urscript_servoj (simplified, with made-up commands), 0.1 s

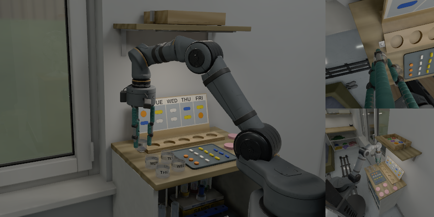R joints 56 -35 32 71 -27 92 -32, 540 -275 855, 0 -1 -100, -26 -96 0, 44. Torso joints 565. Base. Camera 183 742 1253, 26 -93 -25, -96 -27 2
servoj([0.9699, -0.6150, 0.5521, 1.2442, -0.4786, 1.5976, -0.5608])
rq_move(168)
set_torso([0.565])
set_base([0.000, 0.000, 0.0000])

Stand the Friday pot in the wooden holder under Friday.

servoj([1.0157, -0.5950, 0.5285, 1.2665, -0.4795, 1.6014, -0.6269])
rq_move(173)
set_base([0.000, 0.000, 0.0001])
